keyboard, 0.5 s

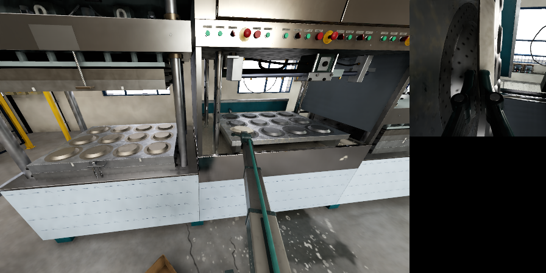R 345 511 1129, 17 24 96, 4 -97 24, 3. Base. Camera 1510, 0 43 90, 100 0 0

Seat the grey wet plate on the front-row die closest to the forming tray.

> a1 r33 s11 i4 l1 x2
